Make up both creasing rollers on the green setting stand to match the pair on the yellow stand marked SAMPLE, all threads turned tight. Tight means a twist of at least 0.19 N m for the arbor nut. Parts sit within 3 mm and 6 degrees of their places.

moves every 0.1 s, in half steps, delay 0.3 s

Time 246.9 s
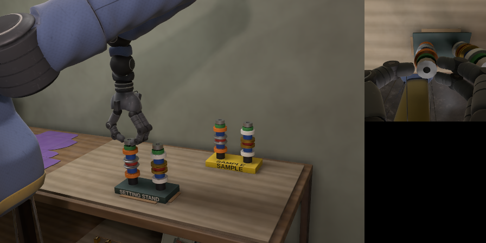C517 R450607550500600500594500467035t500470658i515528660m485528660e531468502

R497498496500430500500i500495500e503498495
R497498496500456500500i500495500m500495500
R498496498500482500500t500498500i500501500m500501500
R496498501500512500500t500503498i500496498m500497498
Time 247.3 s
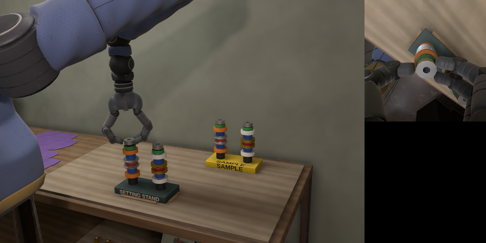C517 R450607550501600500595499530029t500474658i515525660m485525660e530467502

R496498501500540500500t500509495i500492496m500493496
R496498499500564500500t500513494i500490495m500489495e507508495
R496498499500584500500t500511495m500490496
R496498501500594498500t500512495i500489496m500489496e509510496
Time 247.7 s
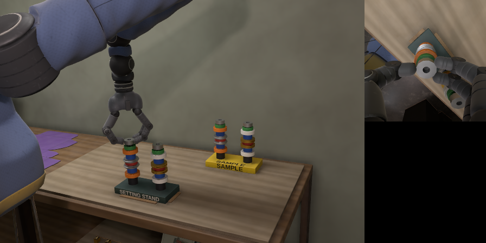C517 R450607550500600500597500525027t500475657i515524659m485524659e530467502

R496496501500596500500
R496496501500596500500e511512492
R498498500500596500500i500488495m500488495
R498498500500598500500e509510492
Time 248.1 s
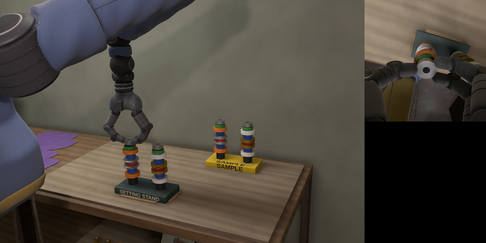C517 R450607550500600500591499459026t500476657i515524660m485524660e531469502

R498498500500596500500
R498498498500596500500
R498498498500596500500e512514489
R498498498500598498500
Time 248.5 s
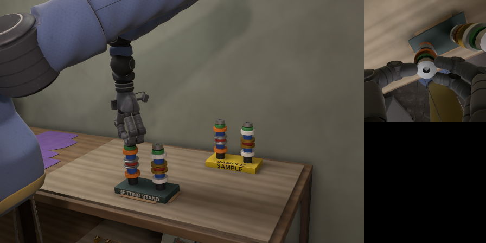C517 R450607551500600499540499408026t500476657i515524660m485524660e532470501

R498498498500596498500t500510495i500489495m500489495
R498498498500596500500e510514490
R498498498500598500500
R498498498500598498500
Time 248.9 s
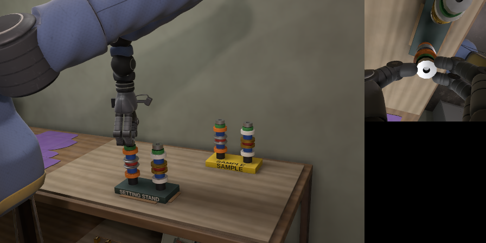C517 R451607551500600499469499405025t500476658i515524660m485524660e533473501

R498498498500596498500e511512492
R498498498500598498500
R498498498500596498500e509510492
R498498498500594498500
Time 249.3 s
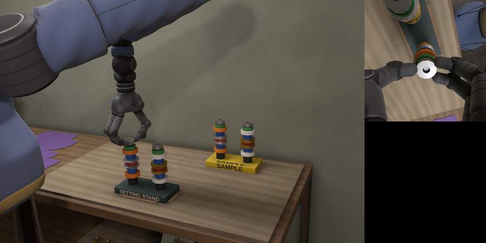C517 R451607550499600499413499450026t500475657i515523660m485523660e535475500

R498498498500594498500e507510495
R498498498500594498500
R498498498500592498500e505508497
R498498498500592498500
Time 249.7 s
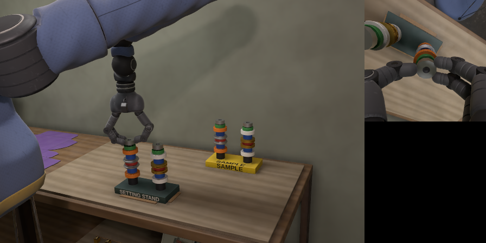C517 R451607550499600500402499520026t500475657i515523660m485523660e536477499

R498498498500592498500e505508497
R498498498500592498500
R498498498500592498500e505506497
R498498498498588500500
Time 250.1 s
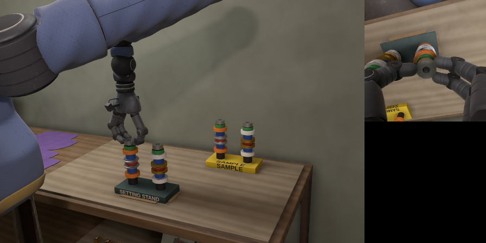C517 R451607550500600501438499579026t500475658i515523660m485523660e536478499

R498498498498576500500
R498498498498556498500e504506499
R498498498500528498500
hold
